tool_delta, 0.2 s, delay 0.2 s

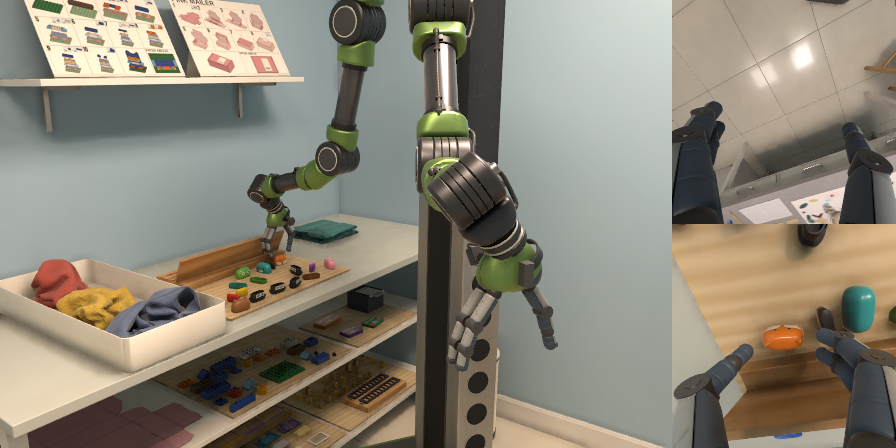R -203 572 2033, -1 100 0, -68 0 -73, 68, tips 0 -43 146, 12 43 147, -12 42 146. L 227 361 776, 0 100 0, 94 0 34, 126, tips 0 75 145, 12 -74 147, -12 -74 147. Base. Camera 632, 0 23 97, 100 1 0

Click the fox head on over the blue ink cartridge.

R499499512500500500491t500505500i500495500m500495500 L500500500500500500500 B500500500
